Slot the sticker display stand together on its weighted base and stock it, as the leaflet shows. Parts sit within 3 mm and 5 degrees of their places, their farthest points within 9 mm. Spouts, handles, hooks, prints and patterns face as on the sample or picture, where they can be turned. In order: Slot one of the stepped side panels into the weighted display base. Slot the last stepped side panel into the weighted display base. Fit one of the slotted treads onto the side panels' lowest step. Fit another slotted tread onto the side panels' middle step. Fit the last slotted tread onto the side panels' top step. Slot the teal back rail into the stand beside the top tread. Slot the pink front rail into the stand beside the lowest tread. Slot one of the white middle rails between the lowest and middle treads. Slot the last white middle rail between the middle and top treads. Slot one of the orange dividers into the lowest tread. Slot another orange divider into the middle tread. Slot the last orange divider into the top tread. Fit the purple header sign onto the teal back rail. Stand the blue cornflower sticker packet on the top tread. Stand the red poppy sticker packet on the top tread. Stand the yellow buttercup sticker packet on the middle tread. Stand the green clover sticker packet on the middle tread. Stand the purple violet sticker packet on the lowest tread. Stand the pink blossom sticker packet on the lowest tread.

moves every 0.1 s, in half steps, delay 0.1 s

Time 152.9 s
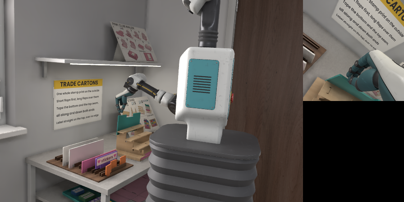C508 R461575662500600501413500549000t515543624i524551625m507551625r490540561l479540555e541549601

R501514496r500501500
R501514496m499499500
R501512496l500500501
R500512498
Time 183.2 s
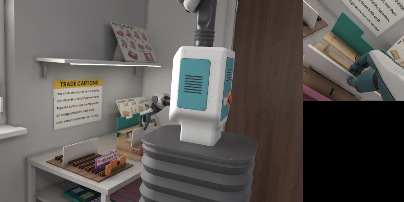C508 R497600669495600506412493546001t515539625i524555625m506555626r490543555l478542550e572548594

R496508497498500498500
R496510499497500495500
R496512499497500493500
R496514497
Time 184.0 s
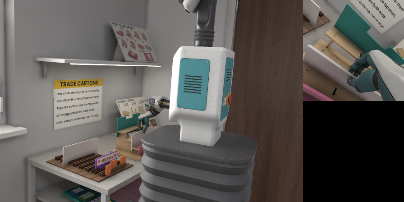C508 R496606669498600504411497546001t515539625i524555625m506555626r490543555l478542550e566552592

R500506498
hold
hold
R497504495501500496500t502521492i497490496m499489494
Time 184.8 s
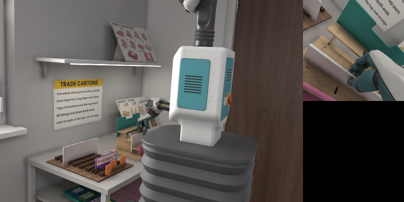C508 R496609669502600505411499546000t514539625i523555625m504554625r490543555l478542550e562554591

R501518496
R501512496
hold
R500504498
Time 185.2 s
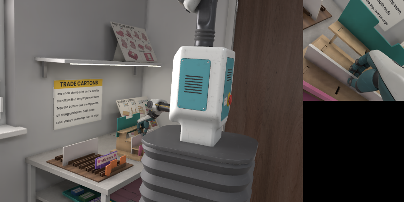C508 R495611669501600505411499546000t514539625i523555625m504554625r490543555l478542550e561555591

R501496496
hold
hold
Rt502519493i498491497m501490495
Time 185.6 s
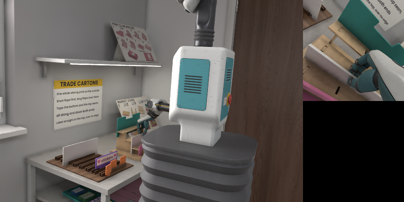C508 R495611669502600505411500546000t514539625i523555625m504554625r490543555l478542550e561555591

Rt501507498i499497499m501497498
Rt500499500i500501500m499501500
Rt500497500i500503500m499503500
Rt500495500i500505500m499505500
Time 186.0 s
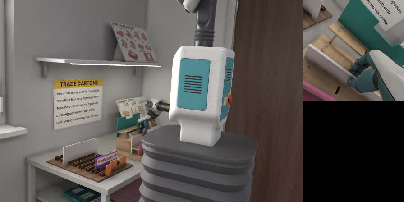C508 R495611669502600505411500546003t514537625i523556625m504556626r490543555l478542550e561555591

R500496498t501494500i500507500m501506500r500499504l501498504
Rt501496500i501508501m501504500l500499503
Ri501507501r500498506l501498505
Rm501500500r500499503l500499503
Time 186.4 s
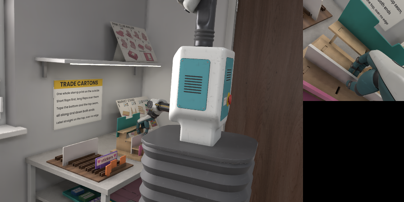C508 R495611669502600505411500546015t515532625i523562625m505562625r490541559l478540554e561555591

hold
Rr500500502l500500502
hold
Rr500500502l501500502
Ri500501500r500500502l501500502
Rt500501500i501500500r500500502
R500494498r500500502
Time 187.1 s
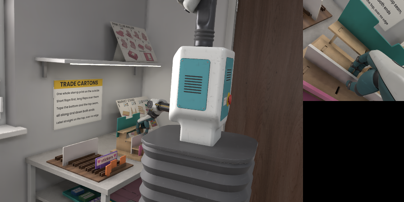C508 R495611669502600505411500546016t515532625i524565625m506562625r490540564l479539559e561555591

R501482496i500499500
R501464496i499498500
R501444496i499497500
R501430496
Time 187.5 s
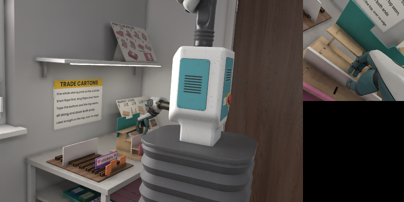C508 R495606669502600505411500546015t515533625i524564625m506562625r490540566l479539559e563553591

R497422495i500498500
R492420490
R471422479
R449428466500502502500
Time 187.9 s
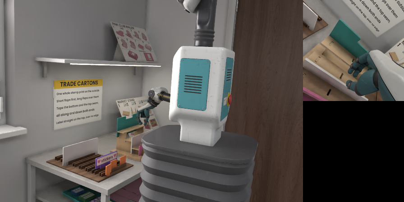C508 R494591668502600505411500546014t515533625i524561625m506562625r490540566l479539559e567548595

R427440452
R415450444500502502500
R409456441500502502500
R407460441500504502500
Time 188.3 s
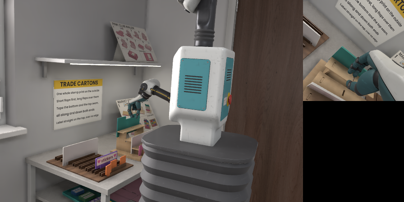C508 R479579658501600505412498548014t515533625i524561625m506561625r490540566l479539559e559551594

R407472439499504504500
R404484436
R405502438502502502500
R407518439502502502500
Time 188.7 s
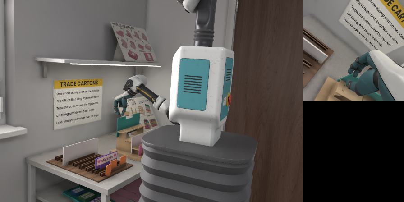C508 R459575646499600504413497549014t515533625i524561625m506561625r490540566l479539559e539558586

R411534439500504502500
R415542444499504504500
R416550446
R418554445502502502500
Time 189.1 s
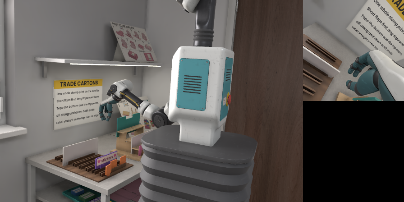C508 R440583634497600504415495552014t515533625i524561625m506561625r490540566l479539559e522562573

R418552445502502502500
R418554445501502504500
R420552447501504504500
R428552450
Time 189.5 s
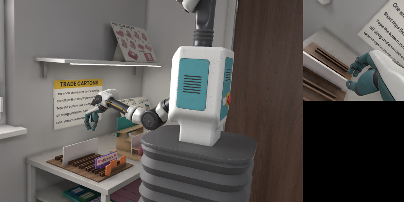C508 R423595623495600504415494553014t515533625i524561625m506561625r490540566l479539559e509561561

R451544467
R477536482
R495520493
hold
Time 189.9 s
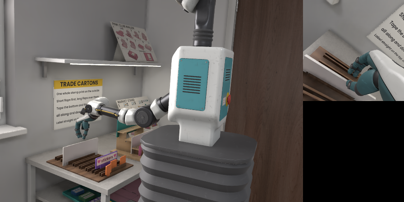C508 R414605617495600504416493554014t515533625i524561625m506561625r490540566l479539559e502558556

hold
hold
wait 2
R502508500500500502500
R502520500
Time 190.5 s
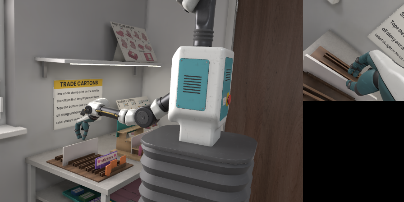C508 R414605617495600505416493554014t515533625i524561625m506561625r490540566l479539559e501558555

R504530501500502502500
R500532500
R500528498
R501516496
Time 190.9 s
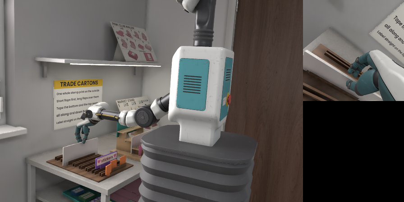C508 R414611618493600504417492555014t515533625i524561625m506561625r490540566l479539559e501557556

R503506496
R503500496
hold
Rt500506500i500495500m500495500
hold
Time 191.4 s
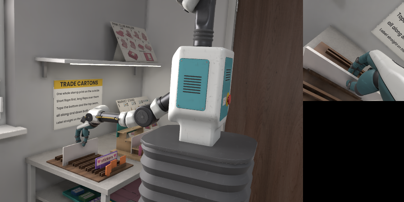C508 R414614618493600504417492555014t515533625i524561625m506561625r490540566l479539559e501557556

Rt500506500i500494500m500494500
Rt500506500i500494500m500494500
Rt500503499i500499499m500499499
Rt501510496i499497498m500497497r500500499
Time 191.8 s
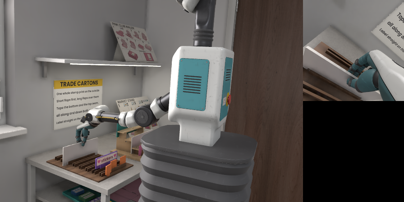C508 R414614618493600504417492555003t515537626i524556626m506556626r490540566l479539559e501557556

Rt501516493i498494497m500495496r500500497l500500497
R500496498t502519493i498491497m499492496l501500497
Rm499491496r500500497
Rr500500497l501501498
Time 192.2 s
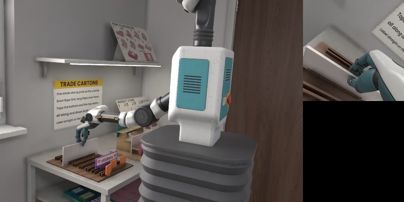C508 R414614618493600504417492555001t515540624i524556625m506556625r490540564l479539557e501557556

Rl500500498
Rr500500497l500500498
Rl500500498
Rm500492496r500501497l500501498
hold
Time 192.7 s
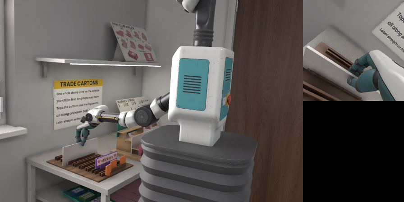C508 R414614618493600504417492555001t515540624i524556626m506556625r490540559l479540554e501557556

Rr500501498l500501498
R501494496
R501486496
R501478496i498491496r499501499l500501499
R502468498
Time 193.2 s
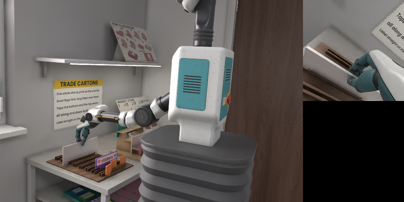C508 R414613618493600504417492555001t515540624i524556626m507556625r490541557l478541551e501557556

R502464498
R502462498
R501466496
R501478496
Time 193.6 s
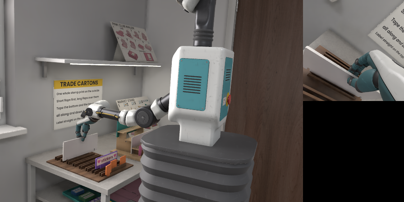C508 R414607618493600504417492555001t515540625i524555625m507556625r490542556l478542551e502558556

hold
hold
R504480499
R508460503
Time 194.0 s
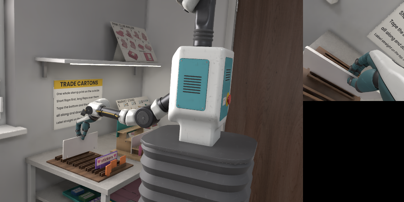C508 R414605618493600504417492555001t515540625i524555625m507556625r490542556l478542551e502558556

R520434512
R533416520
R542402526500498500500
R544400528
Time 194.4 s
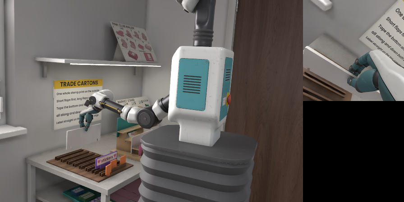C508 R419591621493600505417492555001t515540625i524555625m507556625r490542556l478542551e504559558

R543398530
R543398530
R544398528
R546400529500498498500
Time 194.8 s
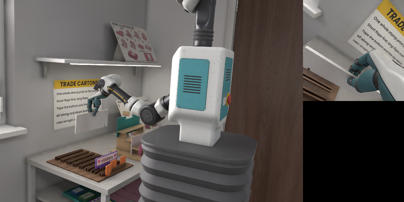C508 R427571628493600504416492554001t515540625i524555625m507556625r490542556l478542551e508557566

R555406534
R562418542
R574436552
R581454557498498500500
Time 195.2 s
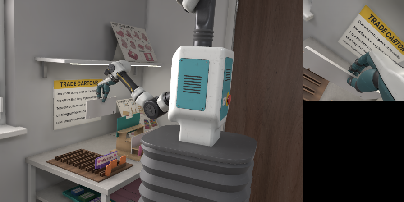C508 R439554637494600505416492553001t515540625i524555625m507556625r490542556l478542551e511551576

R589476561
R589492561500498500500
R591504561
R589506561500498500500
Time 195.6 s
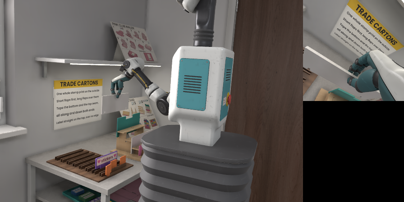C508 R457550650494600504415493552001t515540625i524555625m507556625r490542556l478542551e527547589

R591508561
R589510561
R589512561
R585520558500498500500
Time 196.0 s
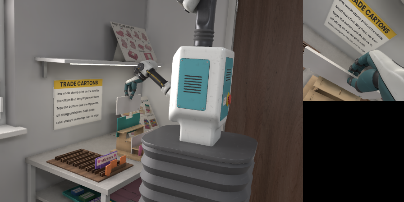C508 R475553664494600504415493551001t515540625i524555625m507556625r490542556l478542551e547543598

R571546547
R551574534
R526594515
R508600503
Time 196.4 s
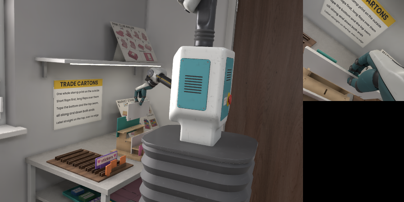C508 R489565674494600503414493551001t515540625i524555625m507556625r490542556l478542551e560539600

R494594499
R487578502502500500500
R485556505
R485536505
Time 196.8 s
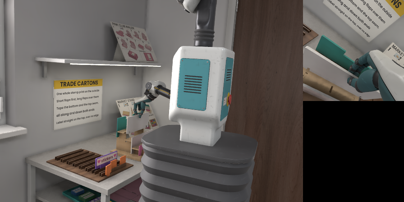C508 R487584675494600504414493550001t515540625i524555625m507556625r490542556l478542551e558546597

R492514501
R496502497
hold
hold
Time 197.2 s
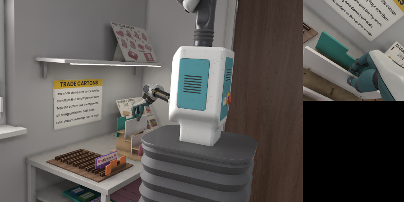C508 R486588676494600504414493550001t515540625i524555625m507556625r490542556l478542551e554548596

hold
hold
R503494496
Rt503518493r500501499
hold
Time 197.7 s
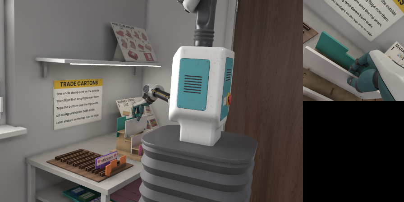C508 R486588676494600504414493550001t515540625i524555625m507556625r490542556l478542551e554548596

hold
R503498494504500503500
R501502492505502505500
R499504494503502505500
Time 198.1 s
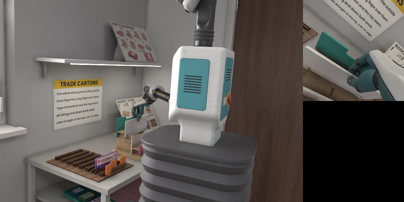C508 R486589675493600505414491550001t515540625i524555625m507556625r490543556l478542551e555548595

R496504497502500502500
R496506499
R498506498
R498508498498500498500
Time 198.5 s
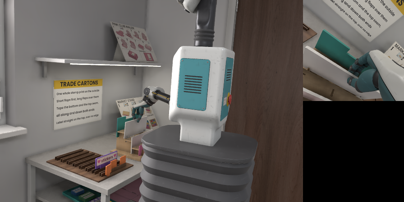C508 R485590676491599506414489551001t515540625i524555625m507556625r490543556l478542551e555549595

R498510498497500495500
R496512497497500495500
R496512497499500496500
R499512496
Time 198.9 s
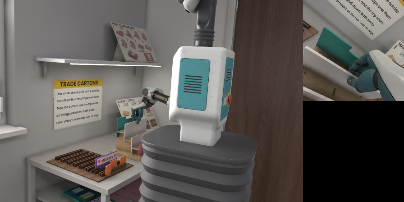C508 R485593676494600504414492551001t515540625i524555625m507556625r490543556l478542551e552549594

R501512496
R503512496
R501512496
R503510496
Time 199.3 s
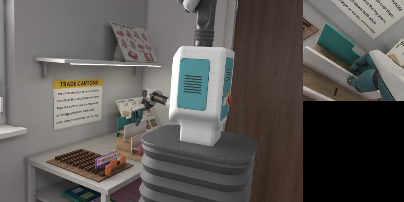C508 R484596676494600505414493551001t516540624i524555625m507556625r490543556l478542551e550550594

hold
hold
R501506496498500498500t504521492i498490497m499490496
R501510496t504524490i497489496m499489495
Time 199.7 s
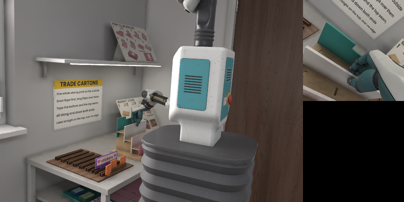C508 R484597676494600505414493551001t515540624i524555625m507556625r490543556l478542551e549550594

R501514496498500498500t504524489i497488495
R501518496
R501522496m499488494
R501522496
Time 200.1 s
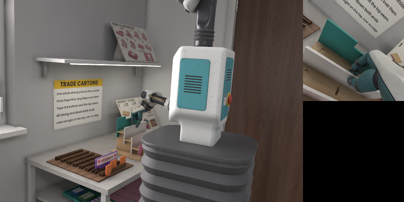C508 R484599676495600504414494551000t516540624i524555625m507556625r490543556l478542551e547550594

R503516496
R503508496
R503502496
R503498496
hold
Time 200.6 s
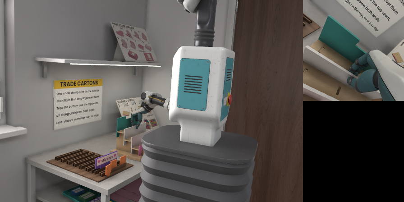C508 R484601676495600504414494551000t516540624i524555625m508556625r490543556l478542551e546550593

hold
Rt503519493i498491497m498491496
Rt501506498i499497499m499497499
Rt500499500i500501500m500501500
Rt500497500i500503500m501503500
Rt500495500i500505500m501505500
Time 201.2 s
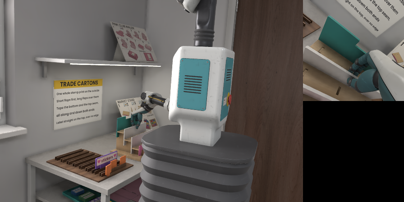C508 R484601676496600504414494551003t516539625i524556625m507556625r490543556l478542551e547550593

Rt500494500i500506500m500505500r500498504l501498503
Ri500506500m499505500r500499503l500499503
R501496496i500506500m499504500r500498506l501498506
Rr500499504l500499504
